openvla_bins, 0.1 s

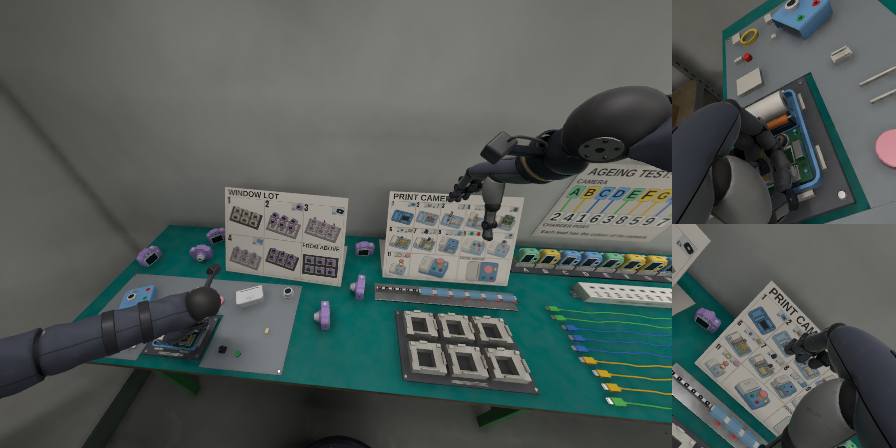R 261 -20 439, 0 76 65, -11 -64 76, 96, tips 15 -12 123, 21 106 124, 4 106 125, -13 107 122, -28 104 102. L -391 294 631, 0 67 74, 100 -2 2, 0, tips 17 -40 107, 19 -52 108, 6 -43 74, -10 -40 66, -21 -39 59. Base. Camera 657, 0 -76 -65

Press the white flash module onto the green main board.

128 128 128 128 128 128 255 128 128 128 128 128 128 128 128 128 128 128 128 128 128 128 128 129 129 128 128 128 1 128 127 127 128 129 127 128 129 126 128 128 127 128 128 127 128 128 128
